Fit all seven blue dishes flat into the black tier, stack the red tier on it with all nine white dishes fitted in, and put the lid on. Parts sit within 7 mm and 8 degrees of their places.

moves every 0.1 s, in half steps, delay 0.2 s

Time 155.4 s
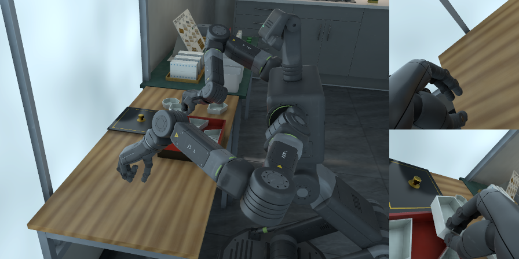C528 R498664590480593530449464578000t515540624i523552626m506553625r490543556l478542551e527596626 L464652463500600500598500479023t516472625i524434625m506434625r490459566l479461559e542617402

R502500495
hold
hold
hold
hold
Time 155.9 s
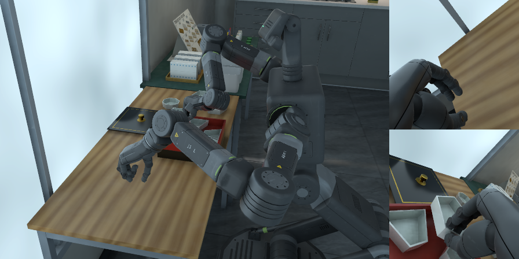C528 R499665583480593531449463578000t515540624i523552626m506553625r490543556l478542551e524594617 L464652464500600500598500479023t516472625i524434625m506434625r490459566l479461559e542617402

R501498503
hold
hold
R503498503
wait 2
R500506500503506503500e493498477
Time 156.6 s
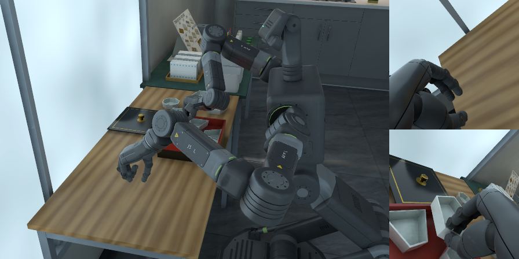C528 R499665583480593531449463578000t515540624i523552626m506553625r490543556l478542551e524594617 L464652463500600500598500479023t516472625i524434625m506434625r490459566l479461559e542617402

R498516499506510505500e487498461
R498528499506510505500e485496456
R502532501t503515495m500490495e489494460
R504532502e492500470
R504530502
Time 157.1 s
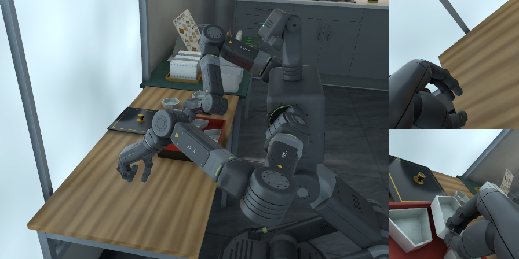C528 R498669583480592535454460579000t515539624i523552626m506553625r490543556l478542551e522594612 L464652463500600500598500479023t516472625i524434625m506434625r490459566l479461559e542617402

R502528501
R502520501
R502514501
R502510501
hold
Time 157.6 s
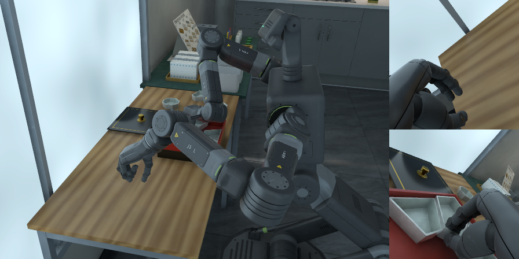C528 R498676583480591535454460579000t515539624i523551626m507552625r490543556l478542551e520596608 L464652463500600500598500479023t516472625i524434625m506434625r490459566l479461559e542617402

hold
hold
Rt501508497i499495498m499495497
R502498501t500499500i500499500m500499500
R502496501i500501500m500501500
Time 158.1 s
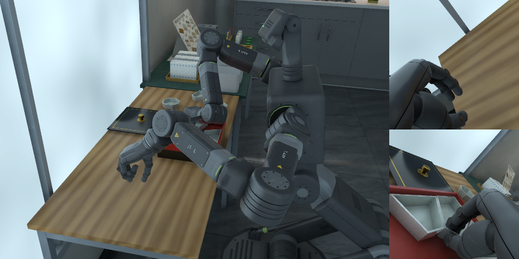C528 R498677583480591535454460579000t515539624i524552626m507553625r490543556l478542551e519597608 L464652463500600500598500479023t516472625i524434625m506434625r490459566l479461559e542617402

Rt500499500i499501500m500502500
R502496501t500498500i500503500
R504492502t500498500i500505501m500503500
R503476503t500492500i500513500m500509500r500499504l500499503
R501456503t501489500i501518498m499511500
R496442509500498500500t500493500i500507498m499508500r500498507l501498506
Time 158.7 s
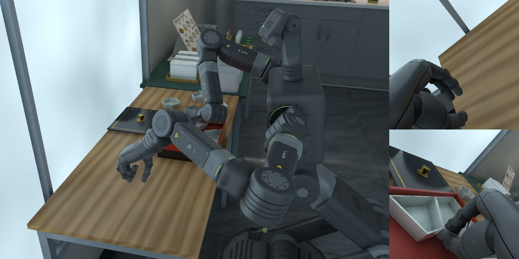C528 R498676583480592535454460579004t515535624i523552626m507555626r490543556l478542551e520597608 L464652463500600500598500479023t516472625i524434625m506434625r490459566l479461559e542617402

R493440521498492499500t500499500i501504499r500500504l500499503e534448533
R489454554493478497500r500501503l500500503
R488470589490464493500r500500502l500500502
R494482616487454490500
R501486625488448488500l501500502e656492675
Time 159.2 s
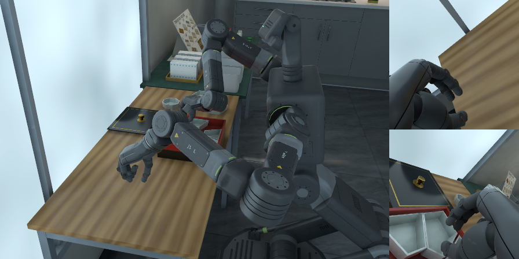C528 R497665587478592532450461577023t515527625i524565625m507566626r490542563l478540556e526587616 L464652463500600500598500479023t516472625i524434625m506434625r490459566l479461559e542617402

R508490624489446486500r500499501e685516669
R511492621489446486500l500500501e706544647
R512500619490448484500r500499501
R511508617491448485500e697616598
R509516612493450486500r500500501e664638565
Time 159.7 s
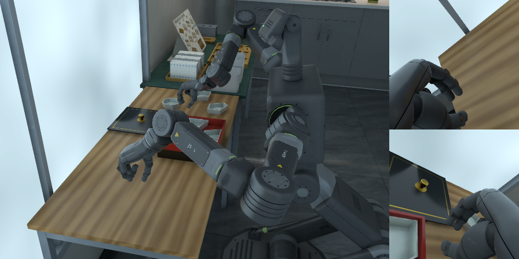C528 R496663614479597514419475554023t515528625i524566625m507566626r490541565l479540559e563587655 L464652464500600500598500479023t516472625i524434625m506434625r490459566l479461559e542617402

R509520612495450487500e632634538
R512522611498450486500e598608516
R513522611500450485500e566572504
R513526613500450485500e538542499
R513526613500450485500e511518500
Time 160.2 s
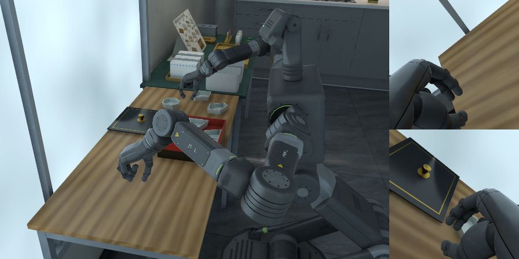C528 R499666640488599502402488518023t515528625i524566625m507566626r490540566l478540559e599614669 L464652464500600500598500479023t516472625i524434625m506434625r490459566l479461559e542617402

R514530614503448484500e488504501 Le500500500
R515532612503446484500
R512532609505448485500
R511530606507450485500
R513528589508456488500
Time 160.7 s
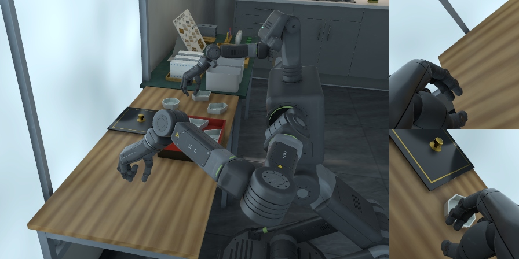C528 R503674666502600500403502477023t515528625i524566625m507566626r490540566l478540559e602619669 L464652464500600500598500479023t516472625i524434625m506434625r490459566l479461559e542617402

R512522571506464492500e446496498 Le500498500
R509514544504478495500
R506504520503490497500
hold
hold
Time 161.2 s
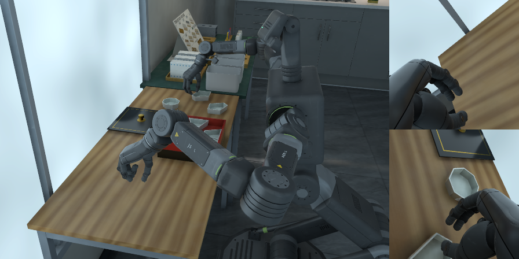C528 R505680686510599505415511448023t515528625i524566625m507566626r490540566l478540559e589616669 L464652464500600500598500479023t516472625i524434625m506434625r490459566l479461559e542617402

R501498498
hold
Rt500501500m500499500
R502506501t500506500i500496500m500494500
R503518499
R503528499t500505500i500496500m500494500
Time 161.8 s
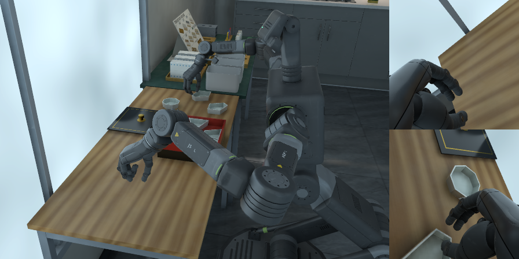C528 R505680687510599506416512447022t515528625i524566625m507565626r490540566l478540559e589616669 L464652464500600500598500479023t516472625i524434625m506434625r490459566l479461559e542617402

R501530498t500505500i500496500m500494500
R500526500t500505500i500496500m500494500
R501518498t500505500i500495500m500494500
R503510499t500505500i500495500m500495499
Rt500502500i500495500m500499499
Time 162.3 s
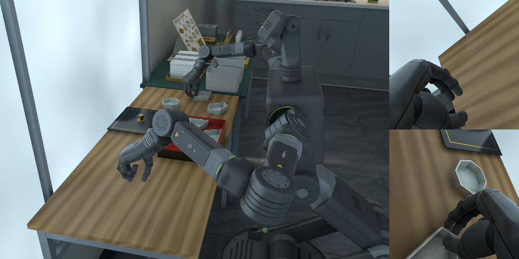C528 R505686687510599506416512447006t515537625i524559625m507556626r490540566l478540559e588618669 L464652464500600500598500479023t516472625i524434625m506434625r490459566l479461559e542617402

Rt500500499i500495500
Rt500505499i499500500m499498499
Rt501511497i499498499m499494498r500500498l501500499
Rt502518494i498495497m499492497r500500497l501500497
Rt502520493i498492497m499490496
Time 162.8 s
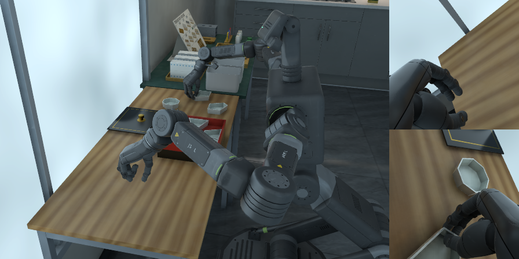C528 R506688687510599506416512447001t515538625i524554626m506554625r490540566l478540559e587618669 L464652464500600500598500479023t516472625i524434625m506434625r490459566l479461559e542617402

R500496496t502518493r500500497l501500497
R502480486m500490495r500500497
R502462470r500500497l500500498
R506442443500500500500t501518493r500500497l500500498
R508436418
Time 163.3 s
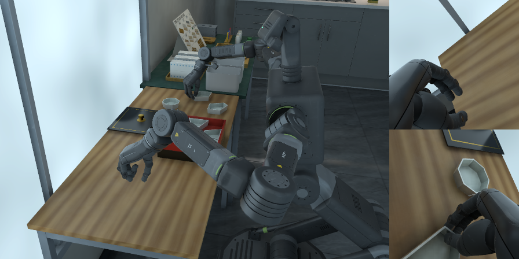C528 R506687686510599507416512447000t515540625i523554625m506553626r490540562l479540555e588618669 L464652464500600500598500479023t516472625i524434625m506434625r490459566l479461559e542617402

R509436397501498498500m498492496r500501497l500501498
R510444390
R511452384
R511458384r499501499l500501499
R510462380499500497500
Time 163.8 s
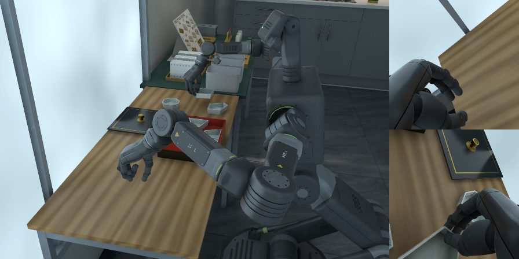C528 R507674668511599507416513447000t515540625i523554625m506552626r491541558l479540552e597618670 L464652464500600500598500479023t516472625i524434625m506434625r490459566l479461559e542617402

R510466381
R510470380501500498500r500501499l500501499
R511472378
R511474378
R511476378499500497500e459462495
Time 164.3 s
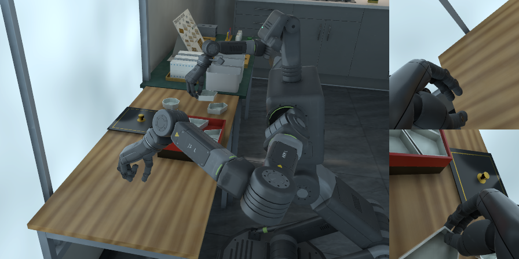C528 R509666640512599508416514447000t515540625i523554625m506552626r490542557l478542551e597617670 L464652464500600500598500479023t516472625i524434625m506434625r490459566l479461559e542617402

R511482378
R509490377
R511502378
R511510378501500498500
R511512382t500518493r500501500e409448468
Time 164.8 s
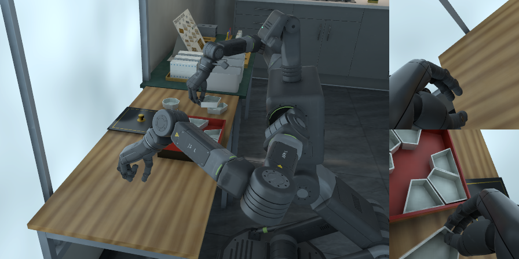C528 R511661612513599508417515447000t515540625i523554625m506552626r490542556l478542551e587609668 L464652464500600500598500479023t516472625i524434625m506434625r490459566l479461559e542617402

R511514389
R509512407
R506508433
R505504465
hold
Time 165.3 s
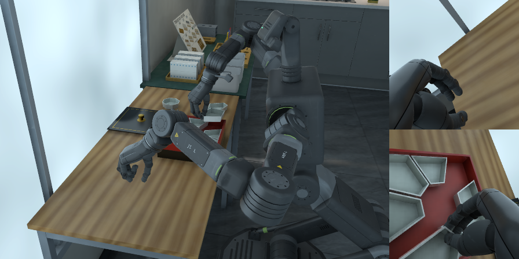C528 R513664585514599509417517447000t515540625i523554625m506552626r490543556l478542551e566599661 L464652463500600500598500479023t516472625i524434625m506434625r490459566l479461559e542617402

hold
hold
R502498501500498500500
R502504501500490496500
R502514501501482492500
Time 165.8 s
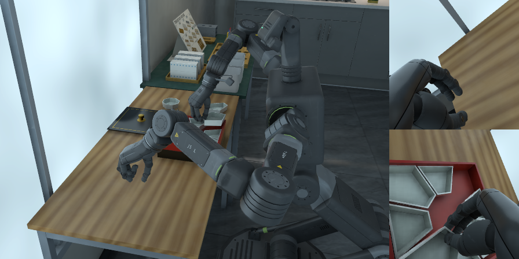C528 R514665580514599509417516447000t515540625i523554625m506552626r490543556l478542551e562597659 L464652463500600500598500479023t516472625i524434625m506434625r490459566l479461559e542617402

R502526501501484492500
R502532501502490496500t499517493i499492496
R502534501
R502530501e490508498
R504526502e494506499
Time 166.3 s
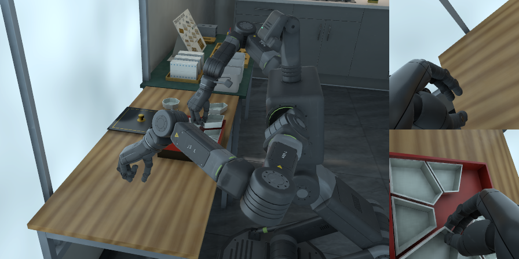C528 R514669580517598511423520440000t515540625i523554625m506552626r490543556l478542551e560599658 L464652463500600500598500479023t516472625i524434625m506434625r490459566l479461559e542617402

R502520501e493504497
R502516501
R502510501
hold
hold
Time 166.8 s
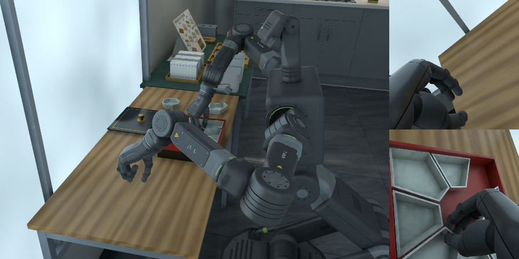C528 R514676580517598511423520439000t514540625i524554625m506552626r490543556l478542551e558601658 L464652463500600500598500479023t516472625i524434625m506434625r490459566l479461559e542617402

hold
Rt499513495i498495498m500493497
R501496503t500505499i499498500m500498499
Rt500499500i500501500m500501500
R502494501t500499500i501501500
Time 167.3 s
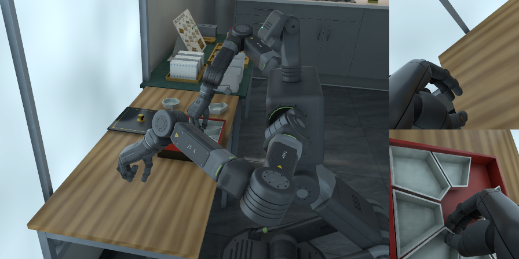C528 R514677580517598511423520439000t514540625i524554625m506552626r490543556l478542551e557602658 L464652463500600500598500479023t516472625i524434625m506434625r490459566l479461559e542617402

Rt500499500i501502500m500502500
R502492501t500498500i500502500m500503500
R502478501t500494500i500506500m500507500r500499501l500499501
R503460503t500490499i500510500m500511500r500500503l501498504
R507448510499500502500t500492499i500508500r500499504l500499503
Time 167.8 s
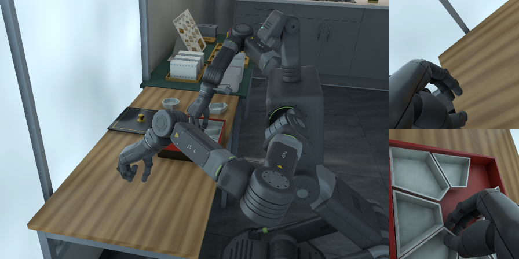C528 R514676580517598511423520439005t515537625i524557625m506556626r490543556l478542551e558601658 L464652463500600500598500479023t516472625i524434625m506434625r490459566l479461559e542617402

R511448525498502504500i499504500r500497504l501498505
R522460554495502506500t500499500m500501500r500497504l500500503
R533472583492502507500r500498504l500500503
R542482602491504509500r500500502l500500502
R544488607492504512500r500500502
